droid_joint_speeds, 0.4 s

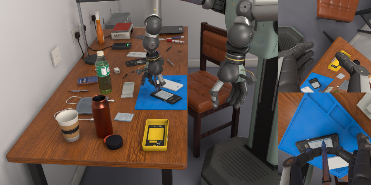R joints 112 31 -125 107 -65 15 -119, 493 -182 65, -7 -2 -100, 20 -98 0, 5, tips 0 -13 129, 23 81 144, 0 10 131, -23 81 144. L joints 139 55 -126 125 -76 15 -26, 472 291 216, 18 0 -98, 98 -2 18, 52, tips 0 36 145, 23 -34 146, 0 -34 146, -23 -34 146. Torso joints 629. Base. Camera 1056 971 770, -33 -80 -49, -90 42 -8

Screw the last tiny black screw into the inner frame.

[0.13, -0.14, -0.19, 0.03, 0.14, 0.01, -1.65, 1.00, 0.000, 0.000, 0.000, 0.000, 0.000, 0.000, 0.000, 0.000, 0.000, 0.000, 0.000, 0.000, 0.00, 0.00, 0.00, 0.00, 0.00, 0.00, 0.00, 0.59, 0.000, 0.000, 0.000, 0.000, 0.000, 0.000, 0.000, 0.000, 0.000, 0.000, 0.000, 0.000, 0.000, 0.000, 0.000, 0.000]
